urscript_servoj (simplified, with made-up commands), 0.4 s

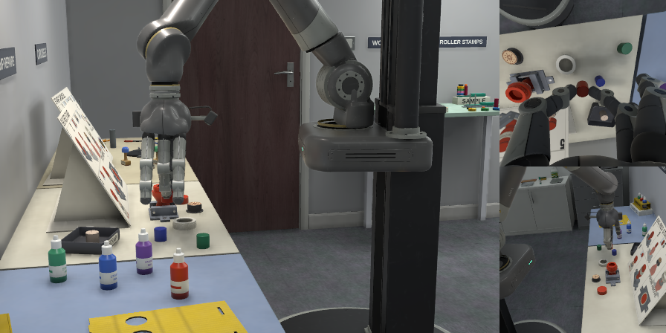R joints -6 30 40 108 -37 56 -49, 460 332 98, 0 5 -100, -2 100 5, 20, tips 0 -23 175, 30 101 174, 0 20 177, -30 101 173. Torso joints 580. Camera 297 1642 399, 0 -98 -20, -100 0 -1
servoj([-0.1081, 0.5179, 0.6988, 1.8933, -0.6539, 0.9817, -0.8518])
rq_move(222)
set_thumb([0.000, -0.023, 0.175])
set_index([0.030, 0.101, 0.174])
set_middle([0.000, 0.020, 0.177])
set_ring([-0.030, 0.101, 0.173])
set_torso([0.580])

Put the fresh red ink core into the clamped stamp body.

servoj([0.1336, 0.4207, 0.7508, 1.9920, -0.5940, 0.9804, -1.1805])
rq_move(247)
set_thumb([0.000, -0.016, 0.173])
set_index([0.030, 0.096, 0.176])
set_middle([0.000, 0.010, 0.173])
set_ring([-0.030, 0.095, 0.176])
